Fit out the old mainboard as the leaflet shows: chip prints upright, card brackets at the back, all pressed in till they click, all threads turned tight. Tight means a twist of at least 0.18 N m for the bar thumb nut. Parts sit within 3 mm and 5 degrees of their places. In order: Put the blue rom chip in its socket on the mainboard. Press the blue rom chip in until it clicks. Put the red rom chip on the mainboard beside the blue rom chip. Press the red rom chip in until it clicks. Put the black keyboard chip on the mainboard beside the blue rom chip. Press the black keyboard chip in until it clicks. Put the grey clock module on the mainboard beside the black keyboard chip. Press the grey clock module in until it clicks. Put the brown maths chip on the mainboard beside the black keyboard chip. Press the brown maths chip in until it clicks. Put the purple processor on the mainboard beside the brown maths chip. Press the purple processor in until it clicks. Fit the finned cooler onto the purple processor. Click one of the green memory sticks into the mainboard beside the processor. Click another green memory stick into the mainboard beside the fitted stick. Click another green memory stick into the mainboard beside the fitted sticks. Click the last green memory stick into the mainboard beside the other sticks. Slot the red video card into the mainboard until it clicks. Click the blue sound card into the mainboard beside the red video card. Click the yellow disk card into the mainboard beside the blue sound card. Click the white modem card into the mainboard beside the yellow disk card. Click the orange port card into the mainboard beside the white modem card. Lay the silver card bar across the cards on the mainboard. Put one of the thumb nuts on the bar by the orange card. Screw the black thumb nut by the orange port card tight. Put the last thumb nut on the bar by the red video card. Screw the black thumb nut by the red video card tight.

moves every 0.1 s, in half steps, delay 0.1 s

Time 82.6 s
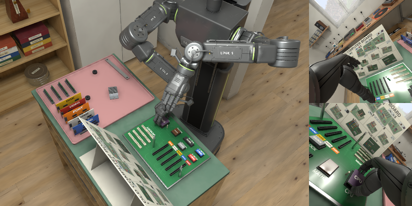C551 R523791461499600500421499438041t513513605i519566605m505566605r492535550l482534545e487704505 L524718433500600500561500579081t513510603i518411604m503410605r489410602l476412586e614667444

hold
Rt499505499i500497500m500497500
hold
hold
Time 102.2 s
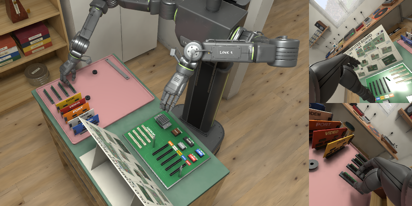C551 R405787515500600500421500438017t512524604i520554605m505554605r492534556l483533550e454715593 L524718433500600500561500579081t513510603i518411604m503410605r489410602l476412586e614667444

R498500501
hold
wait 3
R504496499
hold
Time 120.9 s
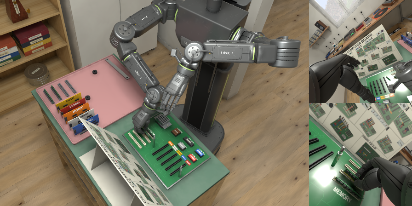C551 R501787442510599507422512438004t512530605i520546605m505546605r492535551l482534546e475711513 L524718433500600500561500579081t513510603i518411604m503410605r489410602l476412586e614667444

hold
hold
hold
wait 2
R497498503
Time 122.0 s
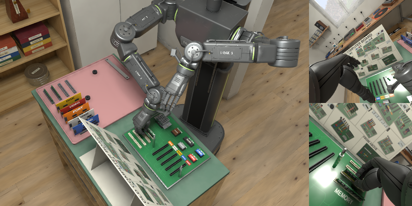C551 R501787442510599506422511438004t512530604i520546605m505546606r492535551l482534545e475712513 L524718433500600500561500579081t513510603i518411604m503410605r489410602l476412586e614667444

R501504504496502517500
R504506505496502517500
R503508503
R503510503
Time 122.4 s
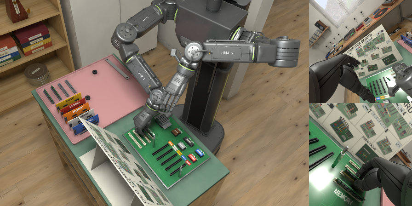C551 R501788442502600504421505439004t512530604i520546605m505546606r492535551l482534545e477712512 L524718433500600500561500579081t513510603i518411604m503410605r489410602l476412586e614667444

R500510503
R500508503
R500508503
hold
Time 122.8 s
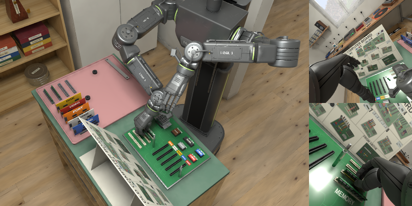C551 R501790442502600504421504439004t512530604i520546605m505546606r492535551l482534545e477713511 L524718433500600500561500579081t513510603i518411604m503410605r489410602l476412586e614667444

hold
hold
hold
Rt502516494i498492497m499491496
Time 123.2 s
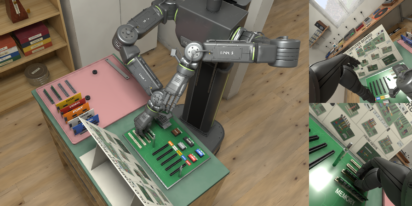C551 R501790442502600504421504439004t512530604i520546605m505546606r492535551l482534545e477713511 L524718433500600500561500579081t513510603i518411604m503410605r489410602l476412586e614667444

Rt505530484i496485493m499484491
R500502503t507541471i495478487m498478485r500501499l500501499
R500504503i497477487r500500498
R498508504r500500498l500501498
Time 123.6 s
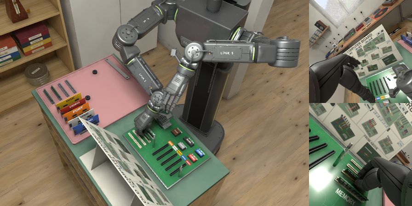C551 R501791442502600504421504439000t512532604i518545605m505545605r492535550l482534545e477713511 L524718433500600500561500579081t513510603i518411604m503410605r489410602l476412586e614667444

R500510503i497478488r500501498
R500516503i496479488
R500522503
R500522503500500500500
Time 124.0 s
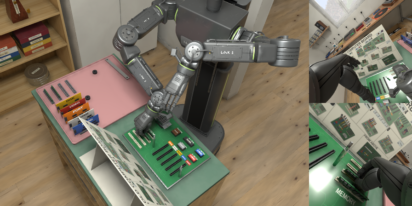C551 R501791442501600504421503439000t513532603i519545605m505545605r492536548l482535543e478714511 L524718433500600500561500579081t513510603i518411604m503410605r489410602l476412586e614667444

hold
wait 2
R500508503
R500498503t505532482i497484492m498484491r500500499
R500496503t501512496i499494498m499494498
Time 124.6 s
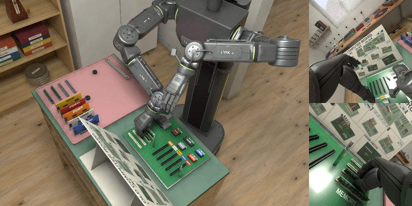C551 R501791442501600503421503439000t513532603i519545605m505545604r492536548l482535543e478714511 L524718433500600500561500579081t513510603i518411604m503410605r489410602l476412586e614667444

Rt500499500i500501500m499500500r500500501
Ri500501500m500501500r500500501
Rt500499499i500502499m501502499
Rt500499499i500502499m500502499
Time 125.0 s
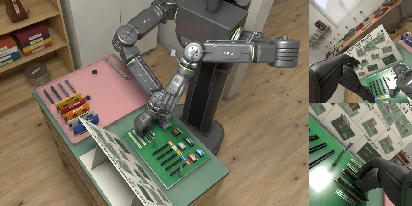C551 R500791442501600504421504439005t513529604i519547605m505547605r492536548l482535543e477714511 L524718433500600500561500579081t513510603i518411604m503410605r489410602l476412586e614667444

Rt500497500i500505500m500505500r500500501l500500501
Rl500499503
R500496503t500498501r500498503
R500488503i501501501r500499503l501498503
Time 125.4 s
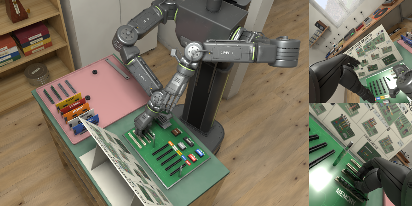C551 R501791442501600504421504439012t513526604i519551605m505551605r492536549l481534545e477714511 L524718433500600500561500579081t513510603i518411604m503410605r489410602l476412586e614667444

R498474504t500498500i501503500m500503500l501499503e496482501
R489454509t500498500i500503500r500500502l501499502e489468509
R473438518i500502500e476454524
R439438537r500500502l500500502e459438544
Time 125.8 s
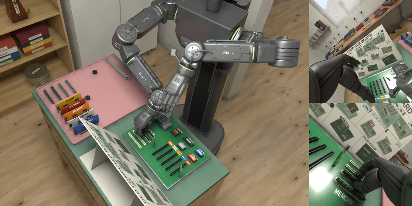C551 R500787443501600504421503439017t513525604i520554605m506554605r492535552l482533548e476710513 L524718433500600500561500579081t513510603i518411604m503410605r489410602l476412586e614667444

R404446555l500500501e442432570
R376462571500500500500r500500502l500500501e432446586
R363476580e422472608
R357482583r500499501
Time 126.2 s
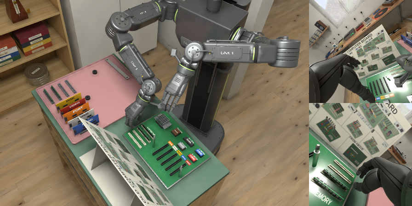C551 R485779450501600503421503439018t513524604i520555605m506555605r492535555l482532550e466701525 L524718433500600500561500579081t513510603i518411604m503410605r489410602l476412586e614667444

R356486584500500500500
R356488584498500501500
R356488584e454498615
R356488584e463500615
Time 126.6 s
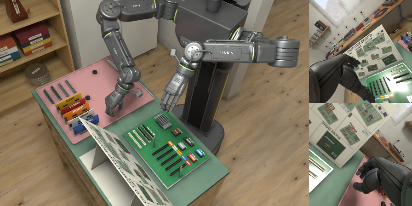C551 R463777463501600503421503438018t513524604i520555605m506555605r492534555l482532550e455701544 L524718433500600500561500579081t513510603i518411604m503410605r489410602l476412586e614667444

R356488584498500501500e472504610
R356488584e477514608
R357490583e483526602
R356488584498502501500e488528590
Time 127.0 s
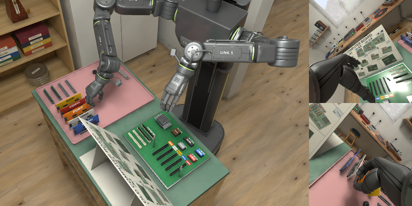C551 R440775475501600502421502438018t513524604i520555605m506555605r492534555l482532550e451702562 L524718433500600500561500579081t513510603i518411604m503410605r489410602l476412586e614667444

R356488584
R356488584497500503500
R356488584
R356490581
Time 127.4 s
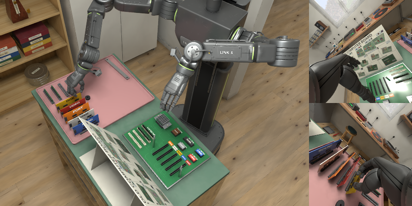C551 R417774488501600501421502438018t513524604i520555605m506555605r492534555l482532550e450706574 L524718433500600500561500579081t513510603i518411604m503410605r489410602l476412586e614667444

R359496582e500514518
R375528573e499520496
R395560560
R434582540
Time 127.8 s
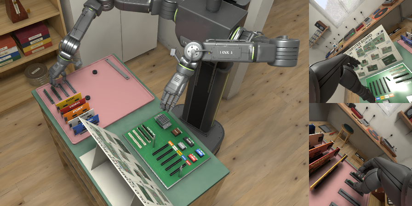C551 R395775499501600501421501438018t513524604i520555605m506555605r492534555l482532550e450709575 L524718433500600500561500579081t513510603i518411604m503410605r489410602l476412586e614667444

R465584520
R488560508
R500534503
R504512502498500501500
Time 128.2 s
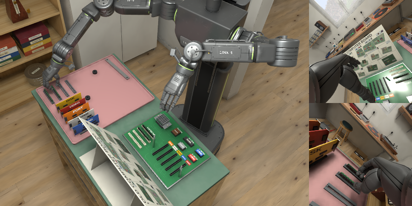C551 R388787503501600501421501438018t513524604i520555605m506555605r492534555l482532550e450714572 L524718433500600500561500579081t513510603i518411604m503410605r489410602l476412586e614667444

hold
hold
hold
hold
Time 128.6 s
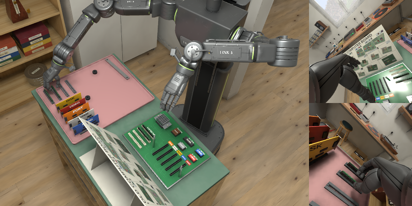C551 R388788503500600500421500438018t513524604i520555605m506555605r492534555l482532550e450714572 L524718433500600500561500579081t513510603i518411604m503410605r489410602l476412586e614667444

hold
R504498499
R506496498
hold
R507496499
hold
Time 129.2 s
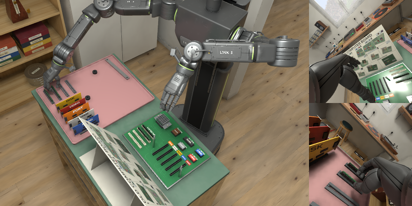C551 R389788503500600500421500438018t513524604i520555605m506555605r492534555l482532550e450714572 L524718433500600500561500579081t513510603i518411604m503410605r489410602l476412586e614667444

hold
hold
R503508500
R503518500500502500500
R503524500
